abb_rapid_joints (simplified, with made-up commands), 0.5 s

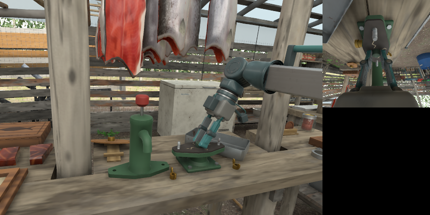R joints 13 92 137 152 26 -87 -81, 819 -72 76, 17 42 -89, -92 38 0, 22. Torso joints 623. Base. Camera 501 384 297, 72 -65 -23, -66 -75 6
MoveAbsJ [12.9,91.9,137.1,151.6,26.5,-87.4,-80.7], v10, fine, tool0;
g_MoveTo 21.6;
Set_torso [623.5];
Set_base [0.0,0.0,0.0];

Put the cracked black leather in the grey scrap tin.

MoveAbsJ [12.9,93.9,137.9,152.2,26.5,-89.1,-79.8], v50, fine, tool0;
g_MoveTo 13.5;
Set_base [0.0,0.1,0.0];
